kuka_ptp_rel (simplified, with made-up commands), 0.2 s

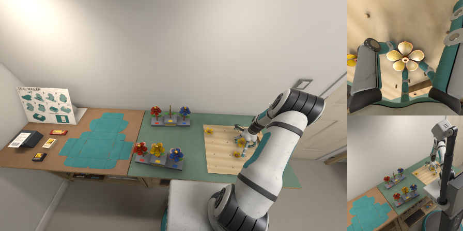R joints 32 52 97 0 31 58, 523 -293 28, 0 0 -100, -1 -100 0, 75, tips 0 -46 147, 113 -37 129, 27 37 147, -27 37 147, -113 -37 129. Torso joints 802. Base. Camera 20 190 895, 64 4 -76, 7 -100 0

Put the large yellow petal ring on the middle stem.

PTP_REL {A1 -0.03, A2 0.32, A3 -0.18, A4 0.00, A5 -0.15, A6 0.03}
GRIP(74.8)
